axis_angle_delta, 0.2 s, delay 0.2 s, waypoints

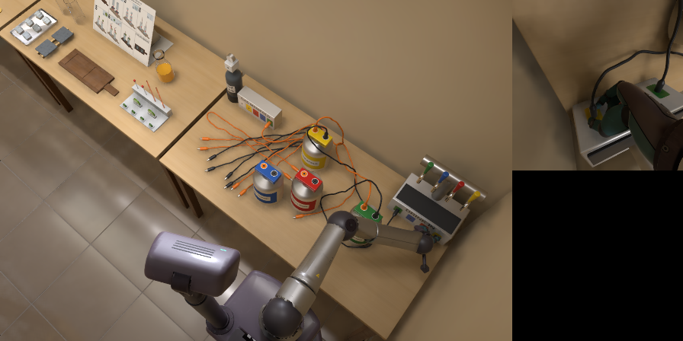R 726 -262 837, 73 -50 -46, -8 62 -78, 10, tips 17 31 124, 15 67 126, 7 45 64, -10 42 58, -22 41 52. Base. Camera -78 -83 2588, 31 29 -91, 63 -77 -4

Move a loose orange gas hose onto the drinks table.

position: -4.9 1.2 6.0; rotation: -0.14 -0.41 -0.90 0.7; gripper: 1.2; thumb: -0.2 -0.3 0.0; index: -0.1 -0.1 -0.1; middle: 0.0 -0.1 0.8; ring: 0.0 -0.2 0.7; little: 0.1 -0.1 0.6
base: 0.0 0.0 0.0
